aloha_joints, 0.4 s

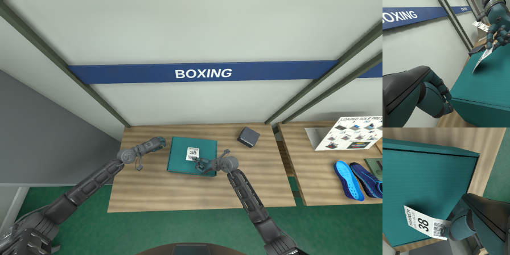R joints -14 15 -22 105 -128 67 -31, 356 -17 202, 45 86 -23, -52 5 -85, 0, tips 15 42 124, 16 52 126, 6 45 62, -10 43 55. L joints 3 51 -41 100 -92 18 127, 441 181 200, 22 -27 -94, -60 72 -35, 8, tips 15 -35 125, 21 -58 125, 4 -58 125, -13 -59 121. Torso joints 686. Base. Head 0 66. Camera 220 0 977, 41 0 -91, 0 -100 0
[0.054, 0.894, -0.718, 1.745, -1.604, 0.318, 2.217, 0.08, 0.015, -0.035, 0.125, 0.021, -0.058, 0.125, 0.004, -0.058, 0.125, -0.013, -0.059, 0.121, -0.244, 0.264, -0.377, 1.833, -2.239, 1.175, -0.548, 0.00, 0.015, 0.042, 0.124, 0.016, 0.052, 0.126, 0.006, 0.045, 0.062, -0.010, 0.043, 0.055, 0.686, 0.000, 0.000, 0.000, 0.002, 1.149]

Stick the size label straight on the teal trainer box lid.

[0.054, 0.894, -0.718, 1.746, -1.603, 0.318, 2.216, 0.08, 0.015, -0.035, 0.125, 0.021, -0.058, 0.126, 0.004, -0.058, 0.125, -0.013, -0.059, 0.121, -0.130, 0.239, -0.376, 1.661, -2.130, 1.322, -0.470, 0.00, 0.018, 0.055, 0.119, 0.019, 0.038, 0.121, 0.006, 0.045, 0.062, -0.010, 0.043, 0.055, 0.686, 0.000, 0.000, 0.000, 0.001, 1.149]
